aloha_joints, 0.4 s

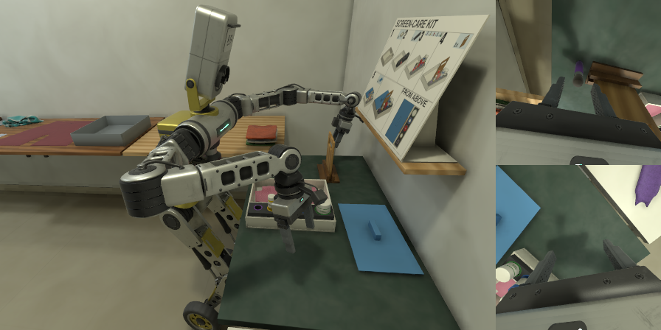R joints 118 65 -113 113 -91 82 -114, 444 -309 150, 24 -8 -97, -34 -94 0, 90. L joints 94 47 -94 61 -81 104 -154, 497 368 110, -25 -5 -97, 20 -98 0, 51. Torso joints 343. Base. Camera 499 -783 619, -32 81 -49, 94 33 -6
[1.634, 0.828, -1.634, 1.067, -1.411, 1.814, -2.685, 0.46, 2.068, 1.133, -1.977, 1.972, -1.592, 1.431, -1.984, 0.82, 0.343, 0.000, 0.000, 0.000]

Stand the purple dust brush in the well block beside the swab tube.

[1.635, 0.830, -1.634, 1.072, -1.412, 1.812, -2.681, 0.46, 2.060, 1.139, -1.975, 1.925, -1.601, 1.428, -2.027, 0.82, 0.343, 0.000, 0.000, 0.000]
